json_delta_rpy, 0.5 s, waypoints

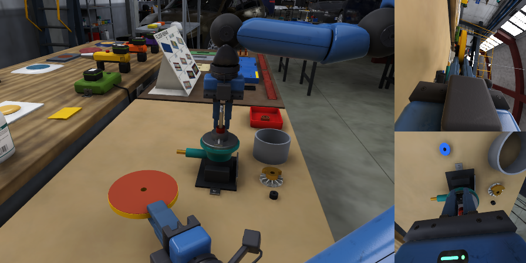R 522 -98 122, 0 0 -100, -95 -31 0, 17. L 523 230 95, 80 -59 0, 0 0 100, 10. Base. Camera 336 523 416, 34 -83 -44, -92 -39 1

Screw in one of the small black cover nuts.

{"right": {"position": {"x": -7.8, "y": 1.0, "z": 0.7}, "rotation": {"roll": 0.1, "pitch": -0.2, "yaw": -45.6}, "grip": 0.34}, "left": {"position": {"x": -0.4, "y": 0.0, "z": 0.5}, "rotation": {"roll": -0.1, "pitch": -0.1, "yaw": 0.0}, "grip": 0.00}}
